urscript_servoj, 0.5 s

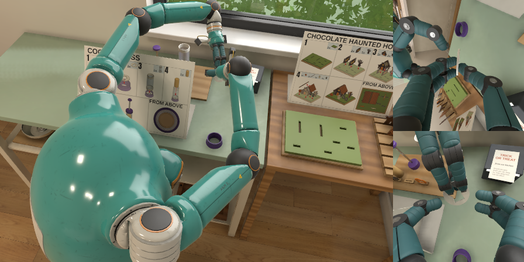R joints 89 0 -39 67 -121 72 -84, 497 282 188, 18 66 -73, 91 -40 -14, 52, tips 0 -35 132, 12 34 133, -12 34 133. L joints 90 74 -82 59 -28 94 78, 506 313 188, -20 -75 -64, 17 61 -77, 0, tips 0 7 145, 12 -9 146, -12 -9 147. Torso joints 468. Base. Camera 6 -465 954, 29 55 -78, 90 -44 3
servoj([1.5463, -0.0039, -0.6756, 1.1614, -2.1104, 1.2524, -1.4627]) # right
rq_move(150) # right
set_thumb([0.000, -0.035, 0.132]) # right
set_index([0.012, 0.034, 0.133]) # right
set_middle([-0.012, 0.034, 0.133]) # right
servoj([1.5663, 1.2930, -1.4315, 1.0314, -0.4926, 1.6491, 1.3529]) # left
rq_move(255) # left
set_thumb([0.000, 0.007, 0.145]) # left
set_index([0.012, -0.009, 0.146]) # left
set_middle([-0.012, -0.009, 0.147]) # left
set_torso([0.468])
set_base([0.000, 0.000, 0.0000])

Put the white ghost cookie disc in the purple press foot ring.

servoj([1.5671, -0.0532, -0.6898, 1.0618, -2.1095, 1.2026, -1.4963]) # right
rq_move(149) # right
set_thumb([0.000, -0.036, 0.133]) # right
set_thumb([0.000, -0.003, 0.141]) # left
set_index([0.012, -0.001, 0.143]) # left
set_middle([-0.012, -0.002, 0.143]) # left
set_base([0.000, 0.000, 0.0001])
